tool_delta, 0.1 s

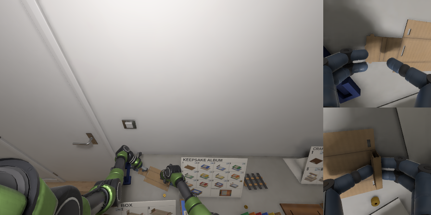R 63 1034 312, 24 97 -5, 91 -25 -34, 8, tips 0 -14 129, 12 12 130, -12 11 130. L -162 1019 392, 17 98 -6, 92 -18 -34, 29, tips 0 24 130, 12 -22 131, -12 -22 131. Base. Camera 1043, 0 68 74, 100 0 0

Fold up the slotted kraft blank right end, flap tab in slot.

R500500501t500499500i500499500m500499500 L500500500500500500499t500500500i500499500m500499500 B500500500
